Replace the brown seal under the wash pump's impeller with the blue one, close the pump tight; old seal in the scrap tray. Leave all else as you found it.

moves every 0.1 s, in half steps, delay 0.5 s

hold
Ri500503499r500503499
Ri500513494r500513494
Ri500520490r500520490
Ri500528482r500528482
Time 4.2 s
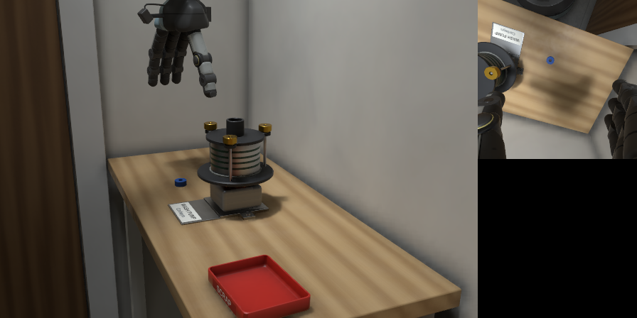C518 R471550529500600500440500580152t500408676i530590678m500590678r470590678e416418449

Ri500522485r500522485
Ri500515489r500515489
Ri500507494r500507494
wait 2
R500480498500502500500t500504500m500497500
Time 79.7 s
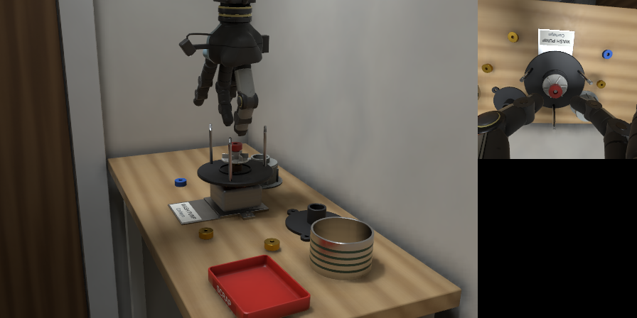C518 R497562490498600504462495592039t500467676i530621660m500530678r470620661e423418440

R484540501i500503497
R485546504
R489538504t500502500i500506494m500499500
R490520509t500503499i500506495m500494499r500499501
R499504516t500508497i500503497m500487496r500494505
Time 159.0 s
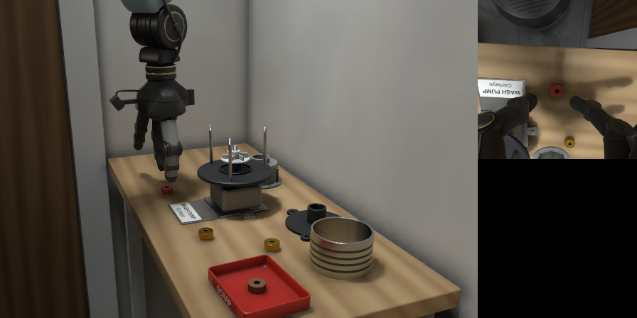C518 R462590507500600499463501593046t500459676i530624657m500529678r470624657e422423457

Rt500504499i500497502m500494498r500497502
Rt500502500i500500499m500501500r500500499
Rt500501500m500501500r500501499
Rt500503500i500503498m500498500r500503498
Rt500501501i500505495m500502501r500505496
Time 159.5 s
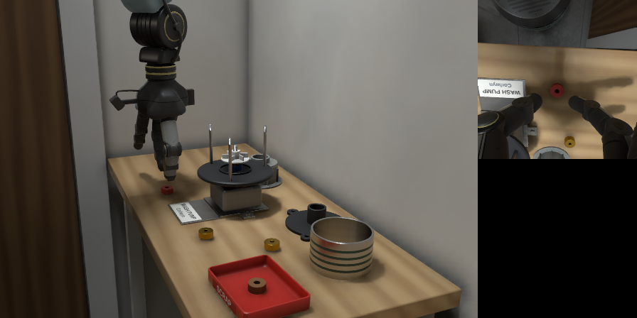C518 R462590507500600499463501593038t500466676i530625657m500528678r470625657e422423457

Rt500501500i500505496m500499500
R500518500t500501500m500503500
R500540500t500501500m500502500
R500548500
R500544498
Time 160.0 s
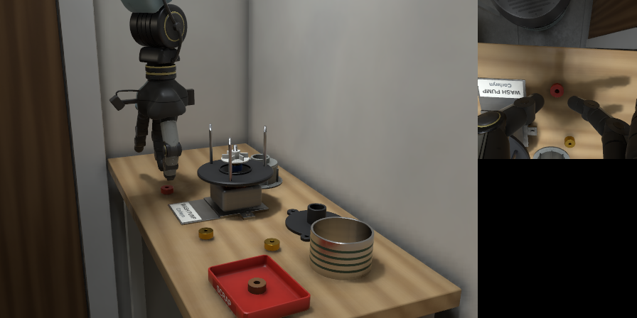C518 R462590507500600499463501593034t500468675i530620661m500526678r470621660e422423457

R498528498
hold
Rr500502498
Rt500502500m500498500
Rt500505500m500496500
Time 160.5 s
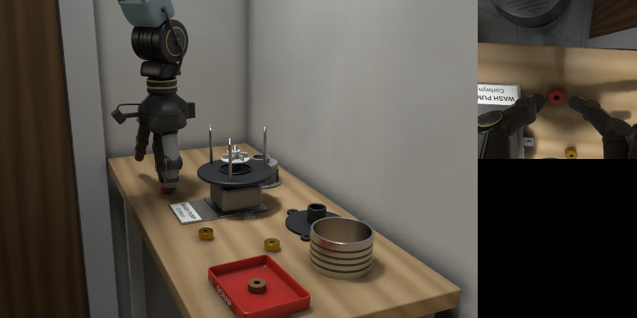C518 R462598507500600499463501593034t500470676i530625657m500527678r470623658e426426461

Rr500502498
Rt500505500m500496500r500502498
Rt500505500m500496500
Rm500496500
Rt500501500m500499500
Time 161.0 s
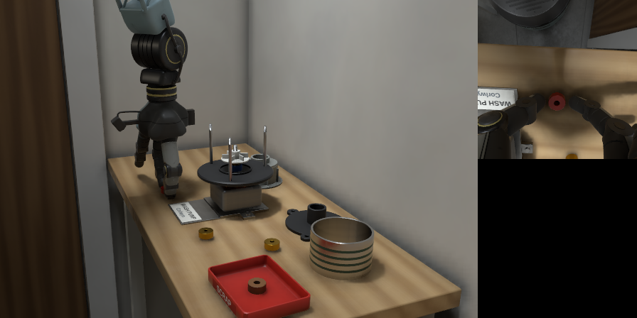C518 R461600506500600499463501593034t500470676i530625657m500527678r470623659e428428464

Rt500502499i500498502m500495498r500501499
Rt500505498i500494505m500490497r500497502
Rt500507497i500493506m500488496r500493505
Ri500493506r500492506
Rt500508498i500492506r500495504
Rt500507498i500492506r500498501
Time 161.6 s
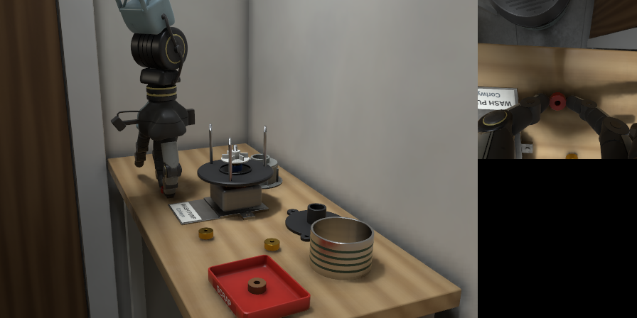C518 R461600506500600500463501593024t500476676i530625657m500523678r470622659e428428464

Ri500492506
Ri500492505r500499500
R500488500r500495503
R500458500i500497502r500493504
R502428498i500496502r500493504
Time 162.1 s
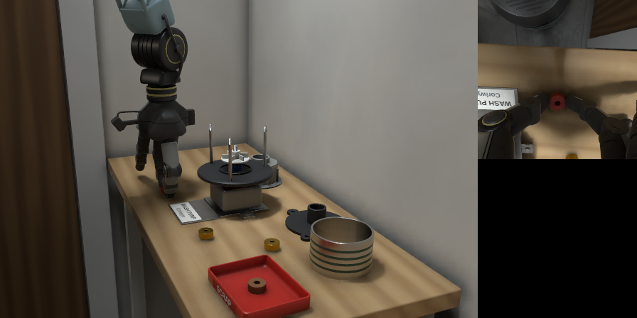C518 R461600506500600499463501593021t500476675i530618663m500521678r470610669e428428464

R507406495
R517400493i500497501r500496502
R531402487i500497502r500496502
R546406481i500496502
R557414475
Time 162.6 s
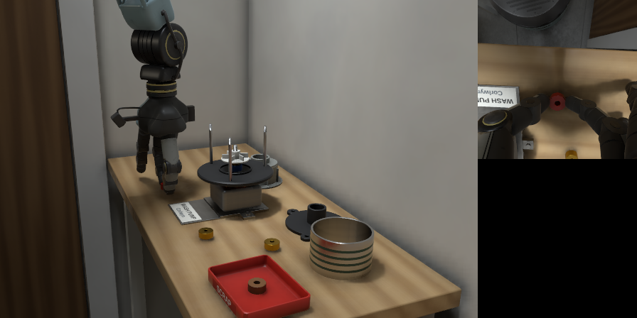C518 R462596507500600499463501593021t500476675i530606671m500521678r470605672e426426461

R567422473
R576434468
R585446465i500498501r500498500
R590462460
R585484463r500498501e530512503
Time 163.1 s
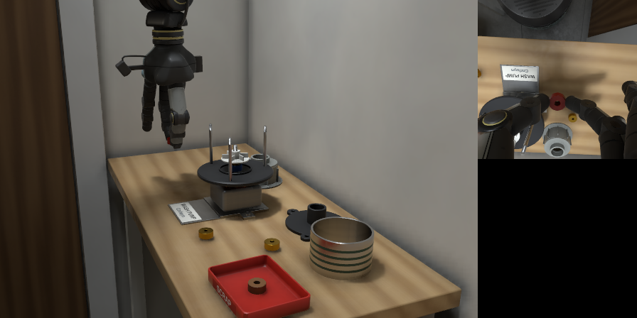C518 R468570504501600500463500593021t500476675i530601674m500521678r470599675e414416445

R565520472
R539538484
R517526493
hold
hold
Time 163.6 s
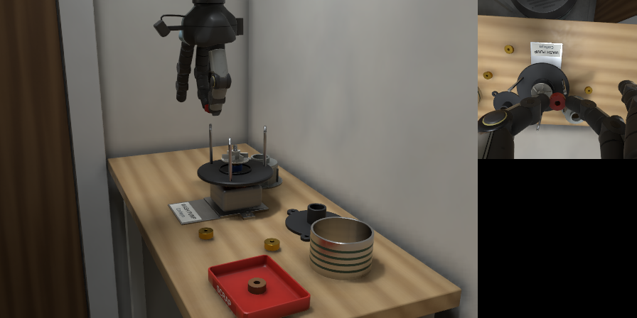C518 R486554496500600500462500593021t500476675i530597676m500521678r470596676e415415438

hold
R494520497
R490538496
R494546497
R498540500
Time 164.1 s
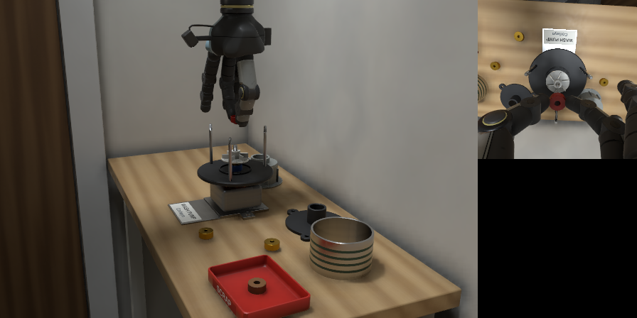C518 R499558491500600500463500593021t500476675i530596676m500521678r470595676e422418441

R500530500
R500518500
R500512498
R500512498
R500508500
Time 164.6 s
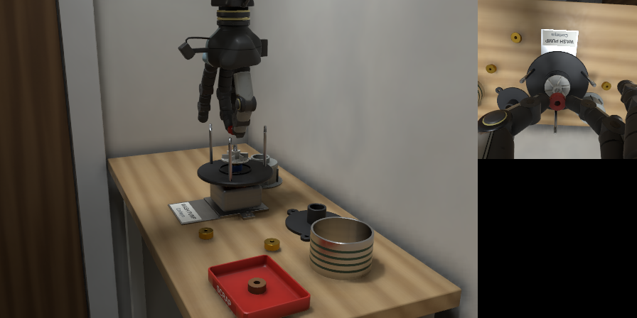C518 R497565490500600499463501593021t500476675i530596676m500521678r470595676e424419442

hold
hold
hold
Rt500505498m500492497
R498498500t500502499m500497499
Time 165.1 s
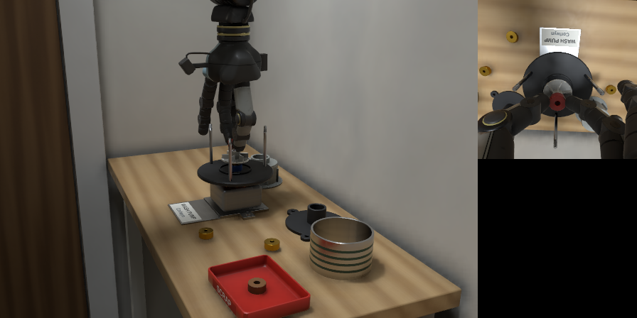C518 R497570490500600500463501593021t500477675i530596676m500521678r470595676e427421444

R498496500t500499500m500501500
R498496498
R491498490504500503500t500499500m500501500
R485502483508500503500t500499500m500501500
R491502480508500503500t500497500m500502500
R503502484m500502500
R521500493
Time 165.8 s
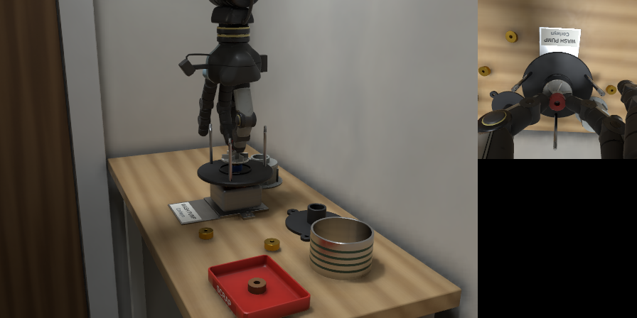C518 R497570490500600500463500593023t500475676i530596676m500522678r470595676e427421444

R536500500
R548500502m500496499
R546502504m500491498
R515500531m500487497
R480500558m500488497
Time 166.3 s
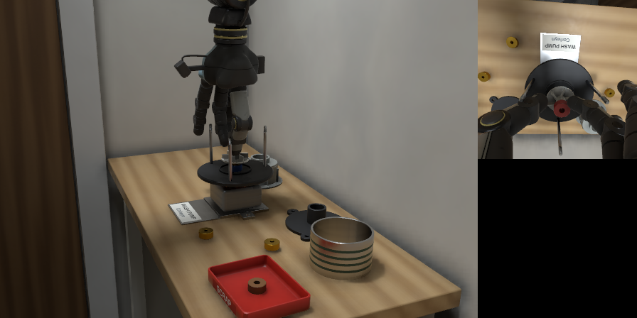C518 R495570487498600504463496593028t500474676i530596676m500525678r470595676e427420440

R462500548i500508496m500497499r500508496
R459500515i500516491m500502501r500517491
R454500494i500516491r500517490
R451502492500500500500t500508499i500512492m500503501r500512492
R478502474t500512498r500505496
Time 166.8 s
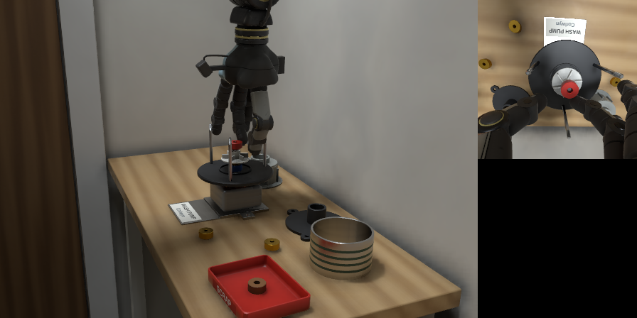C518 R504571489498600504463495593031t500472676i530596676m500527678r470595676e432423442

R512500451t500515497r500507495
R535500457t500512497r500507495
R543500483t500502499i500505496r500508494
R547502500t500498500i500505496
R544502503t500496501m500491498r500505496
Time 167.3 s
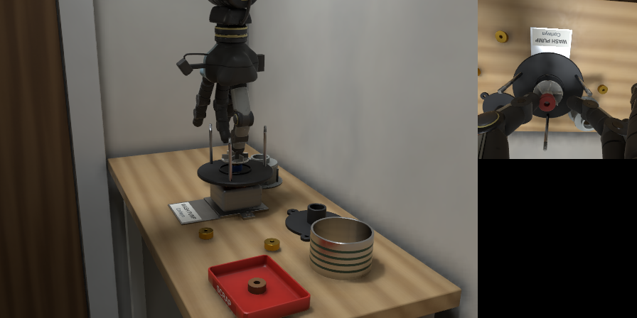C518 R494571493499600503462496593040t500462677i530613667m500525678r470610669e427421443

R515500529m500489498
R480500558m500489498
R459500550i500502498m500498500r500502498
R457500515i500503497m500501500r500502498
R454500494i500503497m500503501r500503497
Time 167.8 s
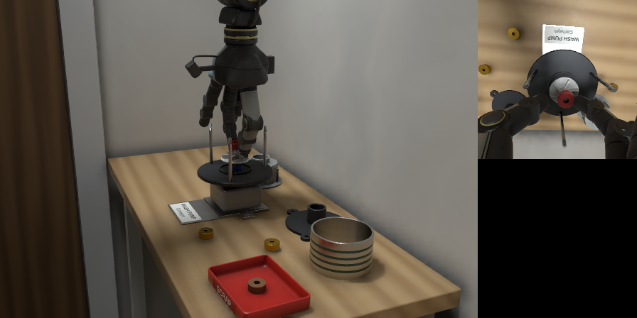C518 R501571488499600504462496592036t500474675i530618663m500534679r470618663e430422440

R453502492t500507498m500502500r500505496
R478502474t500512498
R512500451t500514497r500504497
R535500457t500511498r500500499
R543500483t500502500i500501499
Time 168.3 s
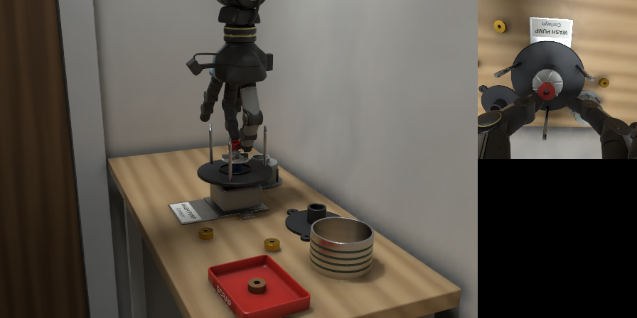C518 R499571495499600503462497593036t500465677i530621660m500524678r470620661e430422444

R547500500t500498501r500501499
R544502503m500491499r500503497
R515500529m500489498r500503497
R480500558m500490498r500505496
R459500550m500498499r500505496
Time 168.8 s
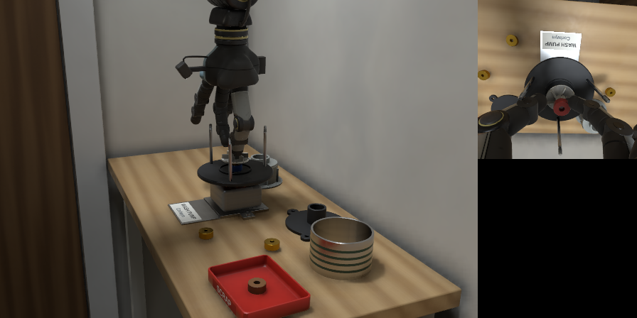C518 R497571487499600504462496592033t500473675i530623658m500530678r470624658e428420440

R457500515i500501500m500501500
R454500494
R453502492t500507498m500502500
R478502472t500512497
R512500449t500515497
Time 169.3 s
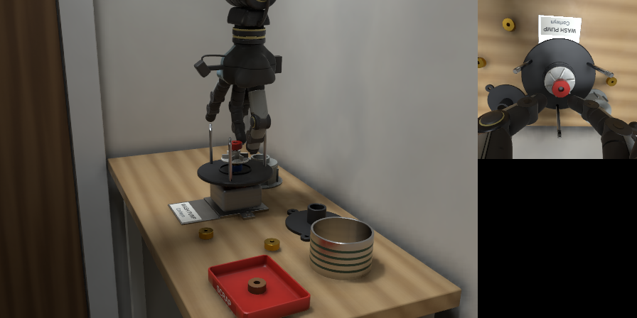C518 R503571491498600504462496593030t500472676i530624657m500526678r470619662e432423443

R535500457
R543500485t500502500
R546502502t500498501m500496500
R547502498m500491499
R532500493m500489498
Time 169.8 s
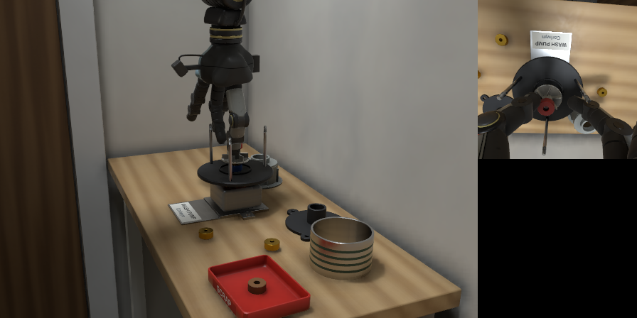C518 R493571493499600503462497593040t500462678i530625657m500526678r470624657e427420442

Rm500489498
Rt500499500m500493499
R498500502
R497500506
R482500536m500499500
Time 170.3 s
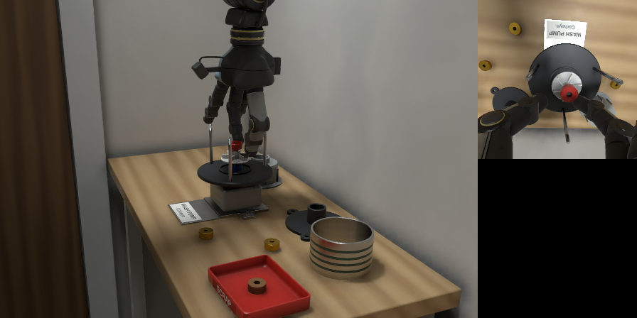C518 R504571487498600504462496592037t500473676i530625657m500533679r470624657e432423440

R467500561m500501500e487500532
R460500548m500503500
R459498513m500504501
R454500494
R453502492t500508498m500503500
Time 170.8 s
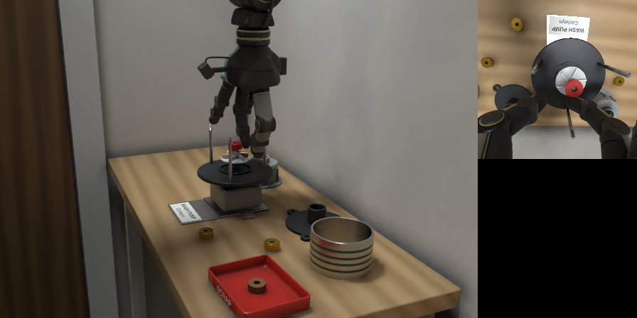C518 R505571487499600504463496593027t500472676i530625657m500523678r470624657e433423440

R478502472t500512497
R512500449t500515497m500501500
R535500457t500512497
R543500483t500502500
R547500500t500498500
